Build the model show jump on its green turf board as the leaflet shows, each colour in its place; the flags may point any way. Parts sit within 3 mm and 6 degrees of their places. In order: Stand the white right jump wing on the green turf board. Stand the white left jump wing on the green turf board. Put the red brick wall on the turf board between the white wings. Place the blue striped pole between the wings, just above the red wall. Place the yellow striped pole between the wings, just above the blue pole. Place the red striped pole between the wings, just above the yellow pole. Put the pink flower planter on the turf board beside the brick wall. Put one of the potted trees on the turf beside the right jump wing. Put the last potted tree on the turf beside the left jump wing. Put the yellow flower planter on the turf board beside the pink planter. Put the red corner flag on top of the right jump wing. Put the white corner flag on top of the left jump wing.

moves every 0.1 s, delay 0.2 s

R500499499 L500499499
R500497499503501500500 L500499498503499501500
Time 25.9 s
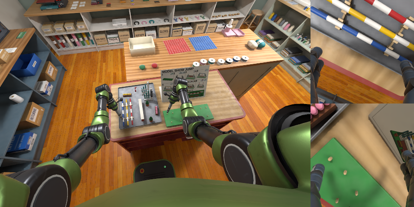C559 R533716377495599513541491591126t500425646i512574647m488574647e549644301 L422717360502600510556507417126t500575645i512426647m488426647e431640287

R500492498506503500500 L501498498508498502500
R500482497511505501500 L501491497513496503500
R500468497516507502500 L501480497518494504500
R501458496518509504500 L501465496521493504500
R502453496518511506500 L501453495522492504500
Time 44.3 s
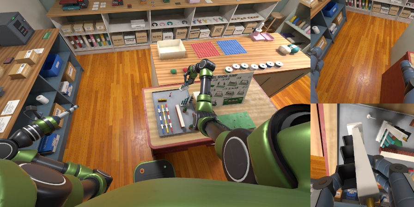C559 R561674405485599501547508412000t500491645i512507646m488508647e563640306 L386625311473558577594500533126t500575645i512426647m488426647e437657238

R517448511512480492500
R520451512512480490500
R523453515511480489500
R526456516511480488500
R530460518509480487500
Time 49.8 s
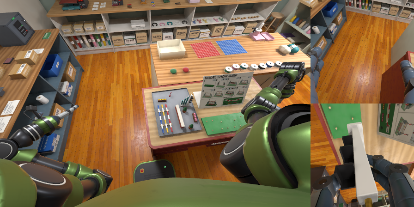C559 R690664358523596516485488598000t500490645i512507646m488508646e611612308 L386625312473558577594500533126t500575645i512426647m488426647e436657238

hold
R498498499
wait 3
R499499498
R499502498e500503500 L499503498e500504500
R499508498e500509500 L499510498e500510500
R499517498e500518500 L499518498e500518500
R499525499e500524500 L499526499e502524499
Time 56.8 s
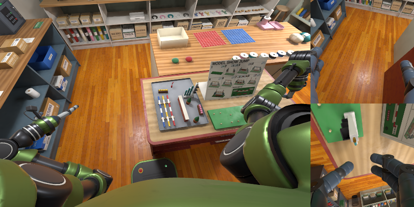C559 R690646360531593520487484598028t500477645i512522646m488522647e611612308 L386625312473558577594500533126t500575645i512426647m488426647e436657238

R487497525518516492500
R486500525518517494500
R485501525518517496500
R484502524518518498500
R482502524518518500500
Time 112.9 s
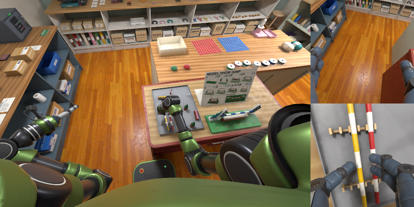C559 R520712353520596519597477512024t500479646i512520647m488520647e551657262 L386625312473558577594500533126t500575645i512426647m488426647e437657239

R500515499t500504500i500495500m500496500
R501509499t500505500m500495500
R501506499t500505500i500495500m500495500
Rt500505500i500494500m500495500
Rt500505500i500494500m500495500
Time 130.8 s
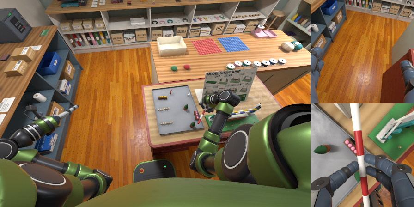C559 R590680348517598510581492441007t500487645i512511647m488511646e557657262 L386625312473558577594500533126t500575645i512426647m488426647e437657239

R572476497500525500500
R573484496499525500500
R574492496499525500500
R574503494499524499500
R572512494500524499500
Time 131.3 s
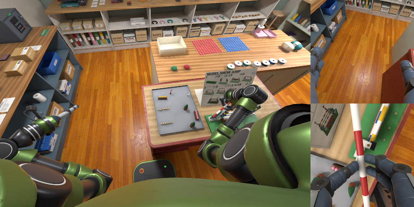C559 R619670347519598504556493418007t500487645i512511647m488511646e569654272 L386625312473558577594500533126t500575645i512426647m488426647e437657238

R567521493500523499500
R560525492500521499500
R548525493500517499500
R537522494500514499500
R522515496
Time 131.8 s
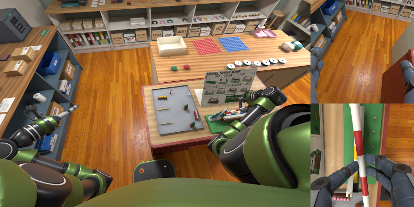C559 R648675345518598496526492404007t500487645i512511647m488511646e581649278 L386625312473558577594500533126t500575645i512426647m488426647e436657238

hold
hold
hold
hold
hold
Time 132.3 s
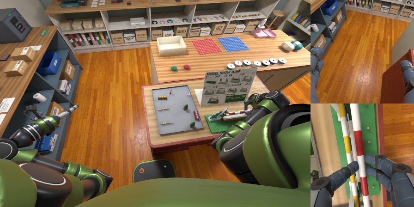C559 R658681344518598494514491401007t500487645i512511647m488511646e585648278 L386625312473558577594500533126t500575645i512426647m488426647e436657238

hold
R498499499
R497499499
hold
hold
hold
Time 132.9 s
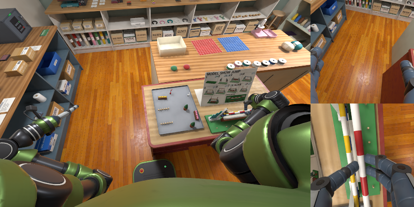C559 R657681344518598494514491401007t500487645i512511647m488511646e584648278 L386625312473558577594500533126t500575645i512426647m488426647e436657238

hold
R499500505
R498501510
R497501514
R497501514
R498501511
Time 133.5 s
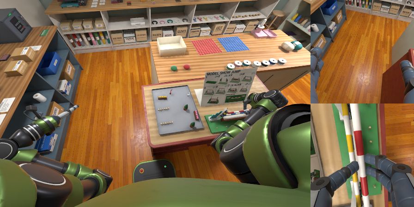C559 R657681346518598494514491401007t500487645i512511647m488511646e584648279 L386625312473558577594500533126t500575645i512426647m488426647e436657239

R498502507
R499504503
R499506501
R499506499
R499506499
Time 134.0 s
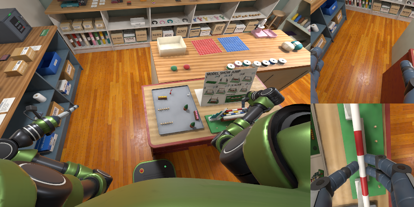C559 R656682350518598494514491401007t500487645i512511647m488511646e585647281 L386625312473558577594500533126t500575645i512426647m488426647e436657238

R500504499
R500503499
hold
hold
hold
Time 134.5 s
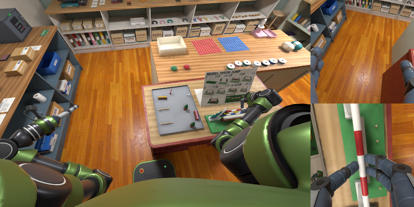C559 R656685350518598494514491401007t500487645i512511647m488511646e584647281 L386625312473558577594500533126t500575645i512426647m488426647e436657238

Rt500505498i500494498m500495498
Rt500502499i500498499m500498499
Rt500499500i500501500m500501500
Rt500498500i500502500m500502500
Rt500497500i500504500m500504500
Rt500496500i500505500m500505500
Rt500494500i500507500m500506500
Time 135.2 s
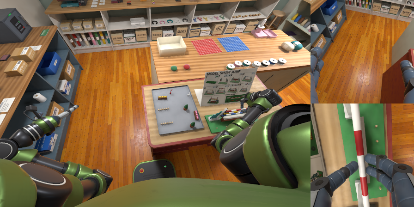C559 R656685350518598494514491401011t500485645i512513647m488513646e584647281 L386625312473558577594500533126t500575645i512426647m488426647e436657238

Rt500496500m500505500
hold
hold
hold
hold
R499494499
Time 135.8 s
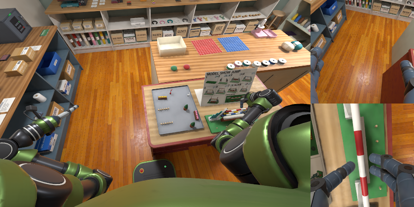C559 R656685350518598494514491401023t500479645i512520647m488520646e584647281 L386625312473558577594500533126t500575645i512426647m488426647e436657238

R499489499
R499480499
R499473499t500495501i500504500m500505501
R499465499t500486501i500513500m500513501
R497461499t500479500i500521500m500521500
R491466499501501499500t500474500i500526500m500526500
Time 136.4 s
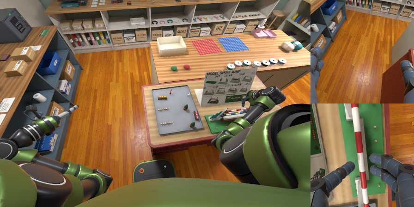C559 R656679350519598494514491401027t500477645i512522647m488522647e585647281 L386625312473558577594500533126t500575645i512426647m488426647e436657238

R482475499t500475500i500526500m500526500
R465485499502501497500t500482500
R449492499503501496500i500510499m500510499
R436500498503501495500
R431506496504502495500
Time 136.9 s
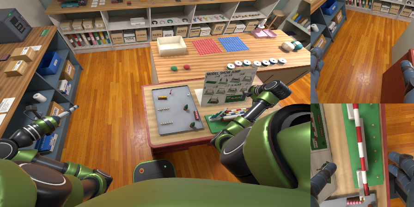C559 R647668350521598496513493401093t500444646i512555647m488554647e581648280 L386625312473558577594500533126t500575645i512426647m488426647e436657238

R431514494504502495500
R432522492503502496500
R436530492503501496500
R438535495502501497500
R441539502502502497500
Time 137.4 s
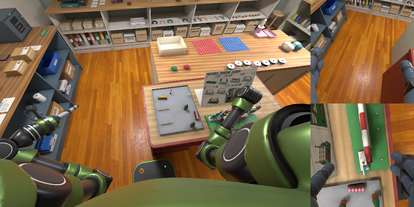C559 R623672348527596500510497401096t500443646i512556646m488556647e565655270 L386625312473558577594500533126t500575645i512426647m488426647e437657238

R443541508501502497500
R446544513501502497500
R449546515500502498500
R455547514500502498500
R461546511
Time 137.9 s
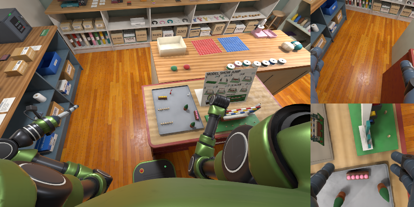C559 R599689351532595500507498400096t500443646i512556646m488556647e554657255 L386625312473558577594500533126t500575645i512426647m488426647e437657239

R470541508500501498500
R478533505
R487520503
R494510501
hold
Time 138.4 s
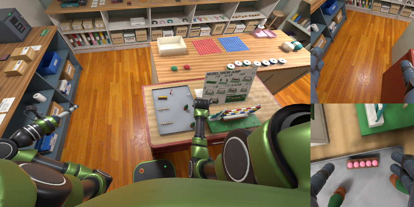C559 R585706355535594499505497400096t500443646i512556646m488556647e553657253 L386625312473558577594500533126t500575645i512426647m488426647e437657239

R500500499
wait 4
R501499499
hold
hold
R501515499
R501529498500501500500
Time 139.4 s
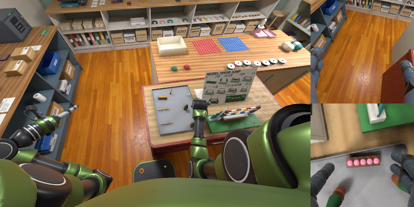C559 R585707355535594499505497400096t500443646i512556646m488556647e553657253 L386625312473558577594500533126t500575645i512426647m488426647e437657239

R501536498
R500531498
R500522499
R500515499t500503500i500495500m500496500
R500509499t500504500m500495500
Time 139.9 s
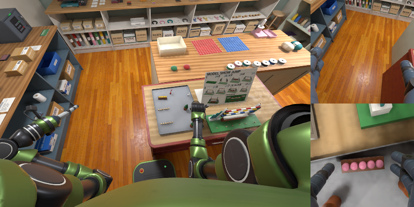C559 R585718355535594499504497400096t500443646i512556646m488556647e553657253 L386625312473558577594500533126t500575645i512426647m488426647e437657239

R500506499i500494500m500495500
Rt500504500i500494500m500495500
Rt500504500i500494500m500495500
Rt500504500i500494500m500495500
Rt500504500i500495500m500495500
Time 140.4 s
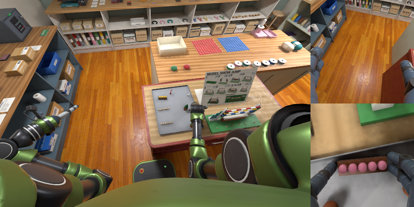C559 R585721355535594499504497400085t500447646i512549646m488550646e553657253 L386625312473558577594500533126t500575645i512426647m488426647e437657239

Rt500504500i500495500m500495500
Rt500499500i500499500m500495500
R501498499t500499500m500495500
R501495499t500502500i500498500m500499500
R501491499t500508500i500495500m500497500
R500486499t500512500i500492500m500495500
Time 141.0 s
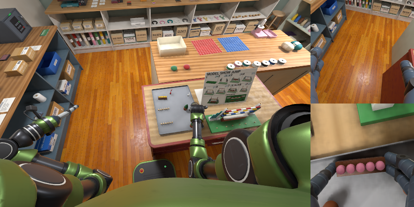C559 R585721355535594499504497400079t500449646i512545646m488544646e553657253 L386625312473558577594500533126t500575645i512426647m488426647e437657239

R500481499t500512500i500492500m500493500
R500477499i500491500m500492500
R500479499i500490500m500491500
R500486499
hold
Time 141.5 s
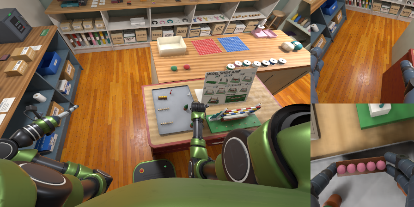C559 R585714355535594499504497400075t500452646i512544647m488545646e553657252 L386625312473558577594500533126t500575645i512426647m488426647e437657239

hold
hold
R501492500500496499500
R502484499501492498500
R505474499501486497500
R509468500501482496500
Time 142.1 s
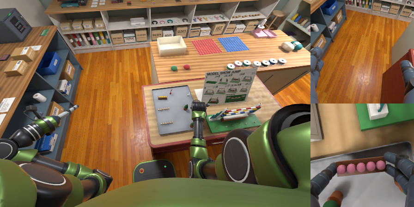C559 R585712355535594499505497400075t500452646i512544647m488544647e553657252 L386625312473558577594500533126t500575645i512426647m488426647e437657239

R514465502501479496500
R519464504501478495500
R522465507502477495500
R524466509502477494500
R525467511502477494500
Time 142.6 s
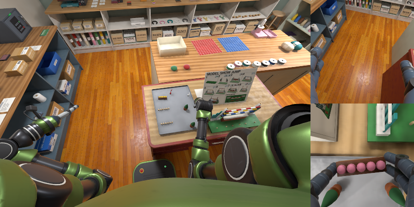C559 R588700356539592509529497404075t500452646i512544647m488544647e552657250 L386625312473558577594500533126t500575645i512426647m488426647e437657239

R526468512501477494500
R528468513501477494500
R529468513501477494500
R530469511501477494500
R531469509501477494500
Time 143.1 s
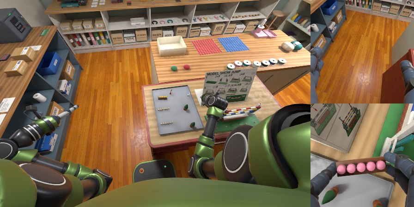C559 R598686361540588524558496418075t500452646i512544647m488544647e554657255 L386625312473558577594500533126t500575645i512426647m488426647e437657239

R533469506501477494500
R535470503501477495500
R537472500501476495500
R539475498500476496500
R542479497500476496500
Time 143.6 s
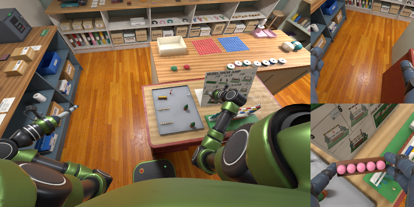C559 R611674365537584539580491441075t500452646i512544647m488544647e561656265 L386625312473558577594500533126t500575645i512426647m488426647e437657238

R544485497500477497500
R543492497501478497500
R540498498501480498500
R533502498501483498500
R525504499501487499500
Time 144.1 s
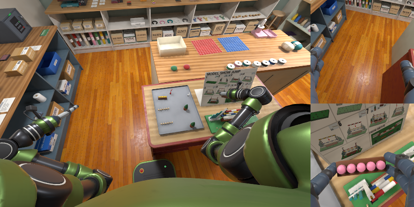C559 R627666365527582550595487471075t500452646i512544647m488544647e574652275 L386625312473558577594500533126t500575645i512426647m488426647e437657238

R515503499
hold
R502500499500499499500
hold
hold
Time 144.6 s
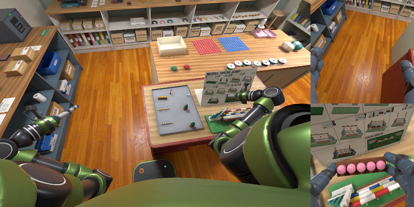C559 R637668365519581555598486488075t500452646i512544647m488544647e582649279 L386625312473558577594500533126t500575645i512426647m488426647e436657238

hold
B497497500
B489490500
R500499498 B478480500
B467471500
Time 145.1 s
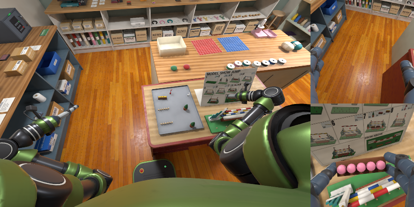C559 R638668365519581555598485488075t500452646i512544647m488544647e583648279 L386625311473558577594500533126t500575645i512426647m488426647e437657238

B458464499
B453460499
B453459499
B457461500
B463467500
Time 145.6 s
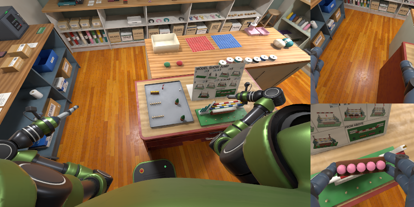C559 R637668365519581556598485488075t500452646i512544647m488544647e579649281 L386624311473557577594500533126t500575645i512426647m488426647e434657241

B472476500
B484486500
hold
hold
hold
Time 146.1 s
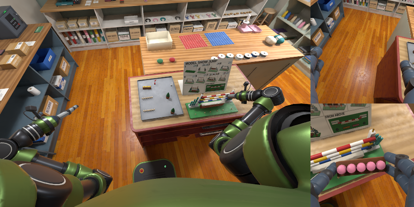C559 R636668366519581556598485488075t500452646i512544647m488544647e580649281 L385624312472557577594500533126t500575645i512426647m488426647e434657240

hold
hold
hold
hold
hold
